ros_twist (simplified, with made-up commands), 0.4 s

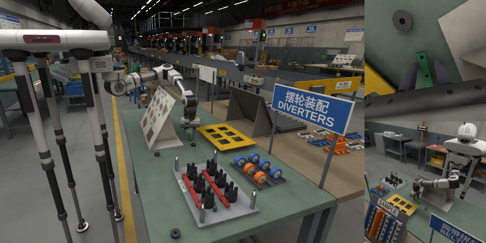R 626 -231 12, -1 0 -100, -96 27 1, 36. Base. Camera 259 -1251 534, 28 89 -36, 95 -30 -1

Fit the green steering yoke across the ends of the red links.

twist: {linear: {x: 0.000, y: 0.000, z: 0.000}, angular: {x: 0.00, y: 0.00, z: 0.00}}
gripper: {position: 0.000}
cmd_vel: {linear: {x: 0.000, y: 0.000}, angular: {z: 0.000}}
